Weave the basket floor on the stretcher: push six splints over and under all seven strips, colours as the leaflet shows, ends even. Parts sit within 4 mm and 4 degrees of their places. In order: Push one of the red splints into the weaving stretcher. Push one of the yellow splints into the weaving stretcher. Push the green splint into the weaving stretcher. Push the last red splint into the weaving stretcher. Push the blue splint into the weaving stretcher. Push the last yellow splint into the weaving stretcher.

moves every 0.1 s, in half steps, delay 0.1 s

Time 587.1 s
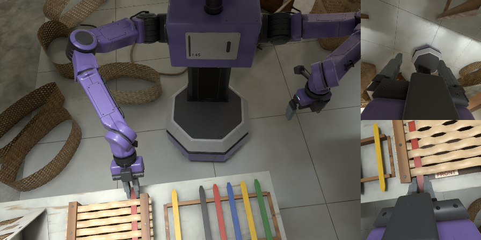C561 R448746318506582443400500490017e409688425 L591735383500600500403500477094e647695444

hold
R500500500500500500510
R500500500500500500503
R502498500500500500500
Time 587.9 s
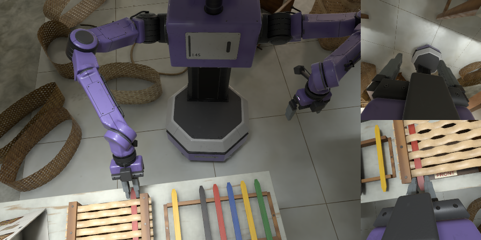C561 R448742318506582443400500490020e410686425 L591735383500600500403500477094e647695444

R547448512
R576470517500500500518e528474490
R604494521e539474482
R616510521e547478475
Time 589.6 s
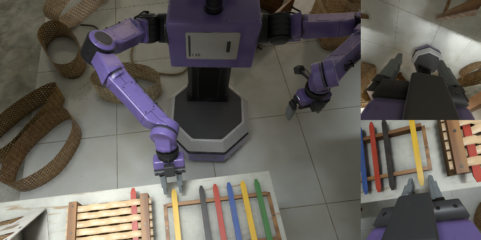C561 R480750321506582443400500490038e426681415 L591735383500600500403500477094e647695444

R503532484
R501518492
hold
hold
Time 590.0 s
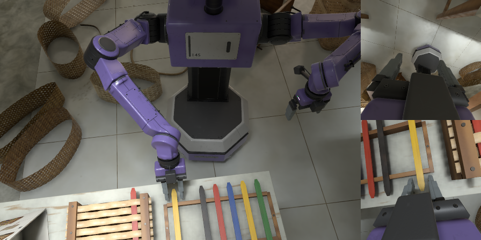C561 R480754319506582443400500490038e428683413 L591735383500600500403500477094e647695444

hold
hold
R500500500500500500462
hold
hold
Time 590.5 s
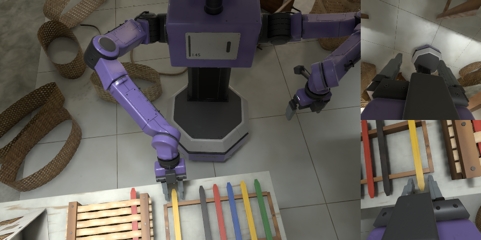C561 R480754319506582443400500490017e428683413 L591735383500600500403500477094e647695444

hold
R500492502
R499482504
R496460512e488488514
R492434521e482478523
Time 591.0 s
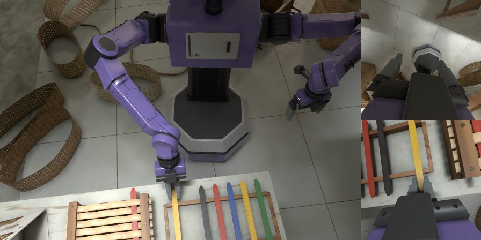C561 R480753319506582443400500490017e428683414 L591735383500600500403500477094e647695444

R482420537e467470539
R464426557e450466557
R445450578e432474570
R426474589e418488582
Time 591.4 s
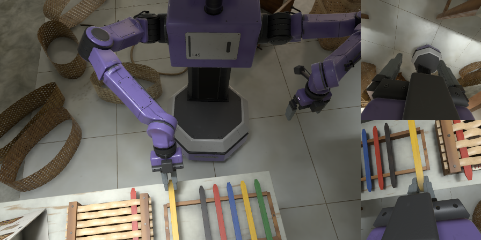C561 R476740326506581442400500490017e419677423 L591735383500600500403500477094e647695444

R417492596e410504589
R415500597e410520592
R415502599e411532599
R415504599e416548602
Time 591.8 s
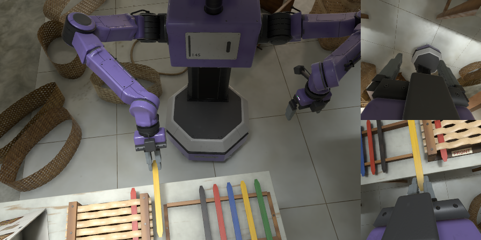C561 R464738340506581442400500490017e407678435 L591735383500600500403500477094e647695444

R415504599e420566606
R417504600e423594609
R419504598e432624604
R424504593e446648596
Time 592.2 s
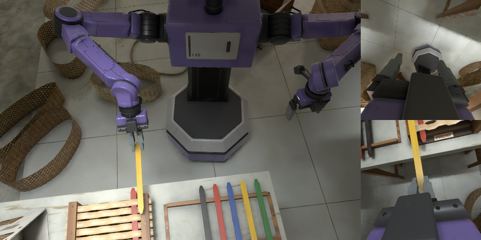C561 R447738360506581442400501490017e389695459 L591735383500600500403500477094e647695444

R433512574
R447526548
R466536521
R484540501
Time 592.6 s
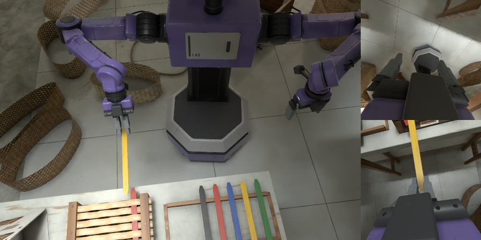C561 R436740371506581442400501490017e385715470 L591735383500600500403500477094e647695444

R495530493
R499518494
hold
hold
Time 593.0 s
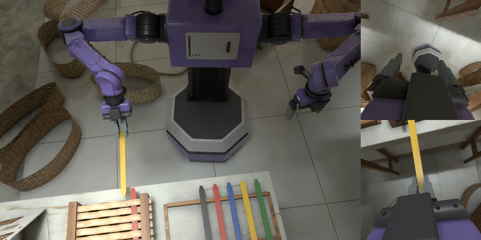C561 R435745371506582443400500490017e385716470 L591735383500600500403500477094e647695444

hold
R501500492
R502500486
R504500478
R504500476
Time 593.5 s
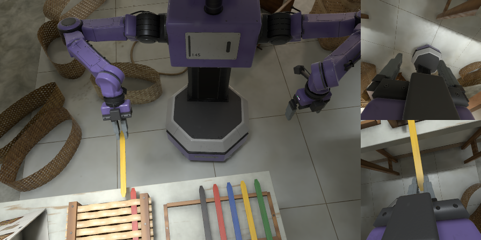C561 R435745369506582443400500490017e385713468 L591735383500600500403500477094e647695444

R502504476
R502508478
R501508480
R502504478
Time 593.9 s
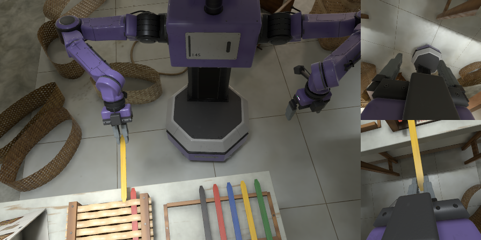C561 R435746365506582443400500490017e385708465 L591735383500600500403500477094e647695444

R502500474
R503498468
R504500462
R504498454
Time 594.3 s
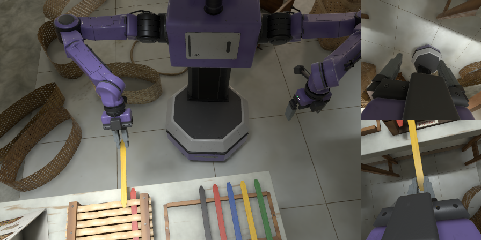C561 R436746360506582443400500490017e387702461 L591735383500600500403500477094e647695444

R503498444e518460452
R505496436e523458445
R507498424e531458434
R508498416e536460431
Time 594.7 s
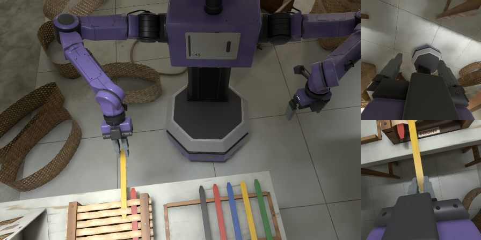C561 R437746350506582443400500490017e391695452 L591735383500600500403500477094e647695444

R509498410e541466426
R507498408e543474426
R507498408e544480428
R506498412e546488433
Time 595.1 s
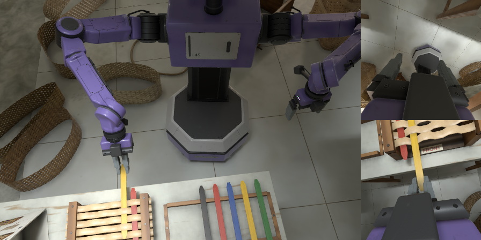C561 R438746335506582443400500490017e398689438 L591735383500600500403500477094e647695444

R507498424e540496440
R505500436
R504498452
R502498464
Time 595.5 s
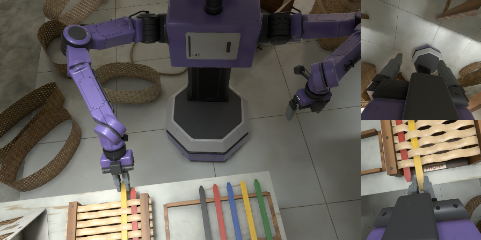C561 R439746322506582443400500490017e405689429 L591735383500600500403500477094e647695444

R500498476
R501500484
hold
hold
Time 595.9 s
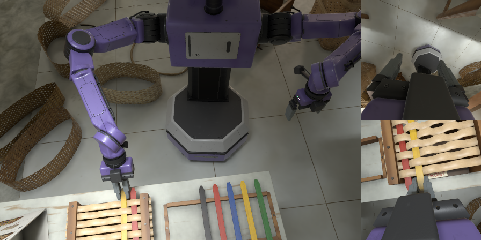C561 R440746317506582443400500490017e407689426 L591735383500600500403500477094e647695444

hold
R498500500500500500510
R498500500500500500503
R498498500
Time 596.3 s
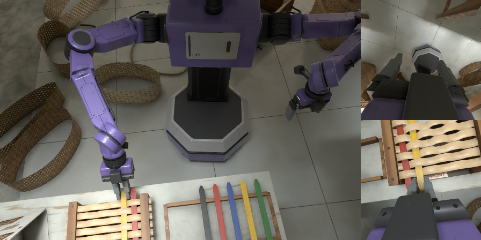C561 R440746317506582443400500490025e407689426 L591735383500600500403500477094e647695444

R500488500
R502474500
R506452501
R516440503
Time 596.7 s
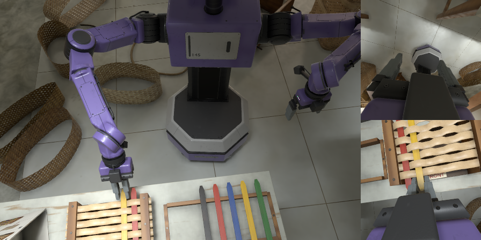C561 R440742317506582443400500490020e407688427 L591735383500600500403500477094e647695444

R539448509e514478500
R567466513500500500518e519478495
R594486520e529476486
R612496521e539470482
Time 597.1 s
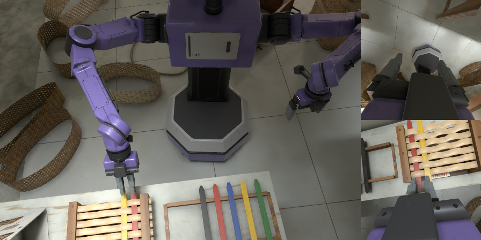C561 R449735319506582443400500490038e410683426 L591735383500600500403500477094e647695444

R622502524e548468478
R626504523e555470475
R627508519e564472470
R625512515e570476467
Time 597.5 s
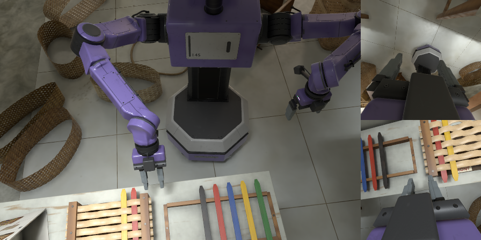C561 R471736323505582443400500491038e420678422 L591735383500600500403500477094e647695444

R624514510e577480466
R626514511e581486467
R626514511e584490467
R626514511e588494468
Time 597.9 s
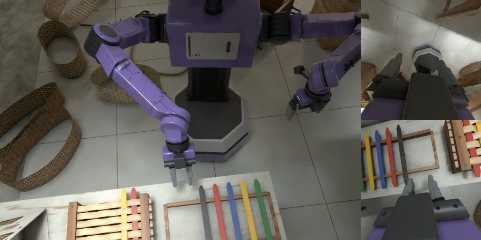C561 R493738325505582443400500491038e434675416 L591735383500600500403500477094e647695444

R624514508e592498471
R626514511e595504475
R626516511e597510478
R626516511e598516482
